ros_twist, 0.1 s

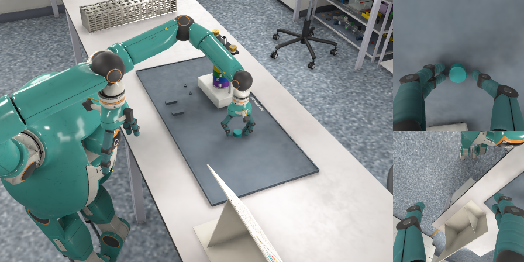R 319 -191 367, 0 0 -100, 1 100 0, 126, tips 0 -75 146, 12 74 147, -12 74 147. L 502 364 26, 0 0 -100, -85 -52 0, 50, tips 0 34 145, 12 -33 147, -12 -33 147. Base. Camera 750 -881 1108, -24 72 -65, 95 32 1

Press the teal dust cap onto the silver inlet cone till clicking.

right_twist: {linear: {x: 0.000, y: 0.000, z: 0.000}, angular: {x: 0.00, y: 0.00, z: 0.00}}
right_gripper: {position: 0.126}
right_thumb: {thumb_x: 0.000, thumb_y: 0.000, thumb_z: 0.000}
right_index: {index_x: 0.000, index_y: 0.000, index_z: 0.000}
right_middle: {middle_x: 0.000, middle_y: 0.000, middle_z: 0.000}
left_twist: {linear: {x: 0.000, y: 0.000, z: 0.000}, angular: {x: 0.00, y: 0.00, z: 0.00}}
left_gripper: {position: 0.049}
left_thumb: {thumb_x: 0.000, thumb_y: -0.022, thumb_z: 0.005}
left_index: {index_x: 0.000, index_y: 0.026, index_z: 0.000}
left_middle: {middle_x: 0.000, middle_y: 0.020, middle_z: 0.004}
cmd_vel: {linear: {x: 0.000, y: 0.000}, angular: {z: 0.00}}
